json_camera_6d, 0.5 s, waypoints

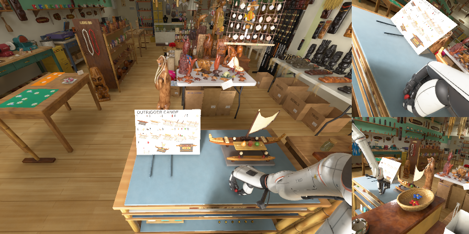R 323 383 750, 0 78 62, -51 -53 68, 5, tips 21 51 177, 34 80 179, 9 75 178, -14 57 90, -30 56 81. Base. Camera 804, 0 -78 -62
{"arm": {"position": [0.323, 0.383, 0.750], "rotation": [-0.860, 0.319, -0.398, -0.511, -0.532, 0.676], "gripper": 0.005, "thumb": [0.021, 0.051, 0.177], "index": [0.034, 0.080, 0.179], "middle": [0.009, 0.075, 0.178], "ring": [-0.014, 0.057, 0.090], "little": [-0.030, 0.056, 0.081]}, "base": [0.000, 0.000, 0.000]}

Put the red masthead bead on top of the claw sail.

{"arm": {"position": [0.326, 0.317, 0.703], "rotation": [-0.862, 0.315, -0.397, -0.507, -0.537, 0.675], "gripper": 0.000, "thumb": [0.022, 0.060, 0.175], "index": [0.033, 0.073, 0.176], "middle": [0.009, 0.072, 0.177], "ring": [-0.014, 0.058, 0.082], "little": [-0.030, 0.058, 0.075]}, "base": [0.000, 0.000, 0.000]}
